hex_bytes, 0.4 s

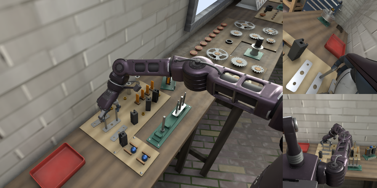R -118 605 491, 0 100 0, -68 0 -73, 41, tips 13 3 99, 13 75 98, 5 37 55, -8 34 50, -18 33 46. Base. Camera 1536, 0 70 71, 100 -1 0

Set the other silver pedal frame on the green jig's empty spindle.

9127404767FF8007E3AE08008008008008008008008007F08017FF7F28028007F2800800800
